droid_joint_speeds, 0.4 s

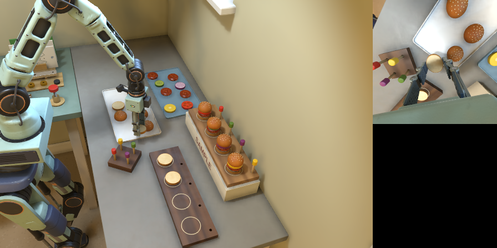R joints -23 31 -12 120 14 30 25, 436 94 76, 1 1 -100, 41 91 1, 48. Torso joints 427. Base. Camera 426 -918 1044, 15 71 -69, 99 -16 4

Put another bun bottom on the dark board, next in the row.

[0.56, 0.11, 0.02, -0.21, -0.02, 0.11, -0.51, 0.66, 0.000, 0.000, 0.000, 0.000]
